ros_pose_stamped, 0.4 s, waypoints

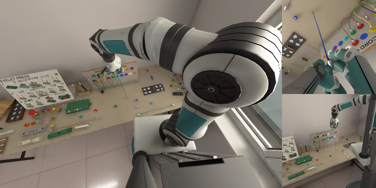R 447 309 364, 26 0 -97, 97 1 26, 24, tips 0 28 100, 15 -5 147, 10 12 146, -11 12 146, -16 -5 147. Base. Camera 6 183 837, 48 -4 -88, -8 -100 0
pose: {position: {x: 0.4474, y: 0.3095, z: 0.3637}, orientation: {x: 0.697, y: 0.705, z: 0.091, w: 0.092}}
gripper: {position: 0.0241}
thumb: {thumb_x: 0.0000, thumb_y: 0.0281, thumb_z: 0.1002}
index: {index_x: 0.0151, index_y: -0.0051, index_z: 0.1471}
middle: {middle_x: 0.0104, middle_y: 0.0125, middle_z: 0.1461}
ring: {ring_x: -0.0106, ring_y: 0.0118, ring_z: 0.1460}
little: {little_x: -0.0156, little_y: -0.0051, little_z: 0.1467}
base: {forward: 0.0000, left: 0.0000, turn_left: 0.000}

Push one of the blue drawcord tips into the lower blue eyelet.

pose: {position: {x: 0.4691, y: 0.3124, z: 0.3315}, orientation: {x: 0.686, y: 0.723, z: 0.064, w: 0.061}}
gripper: {position: 0.0089}
thumb: {thumb_x: 0.0000, thumb_y: 0.0279, thumb_z: 0.1008}
index: {index_x: 0.0150, index_y: -0.0051, index_z: 0.1471}
middle: {middle_x: -0.0028, middle_y: 0.0113, middle_z: 0.1410}
ring: {ring_x: 0.0028, ring_y: 0.0102, ring_z: 0.1407}
little: {little_x: -0.0155, little_y: -0.0051, little_z: 0.1467}
